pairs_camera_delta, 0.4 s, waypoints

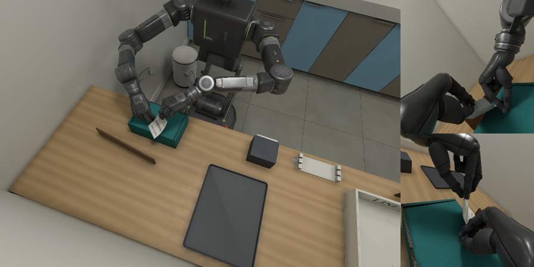R -223 -71 966, 22 56 80, 29 74 -60, 0, tips 16 44 123, 25 50 125, 6 47 122, -10 43 56, -22 42 51. L -158 -77 888, -54 64 55, 67 -8 74, 0, tips 14 -39 124, 23 -49 125, 6 -50 126, -10 -43 56, -22 -42 51. Base. Camera 1772, 7 -48 -87

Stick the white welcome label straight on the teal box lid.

R: position x=-2 y=+3 z=+11 rotation rx=+0.9 ry=+0.0 rz=+0.1 thumb thumb_x=+0 thumb_y=+10 thumb_z=-4 index index_x=-2 index_y=-7 index_z=-3 middle middle_x=+0 middle_y=-3 middle_z=+0 ring ring_x=+0 ring_y=+0 ring_z=+0 little little_x=+0 little_y=+0 little_z=+0 | L: position x=-5 y=-1 z=-10 thumb thumb_x=+3 thumb_y=-20 thumb_z=-8 index index_x=-3 index_y=+9 index_z=-3 middle middle_x=+0 middle_y=+10 middle_z=-6 ring ring_x=+0 ring_y=+0 ring_z=+0 little little_x=+0 little_y=+0 little_z=+0 | base forward=+0 left=+0 turn_left=+0.0
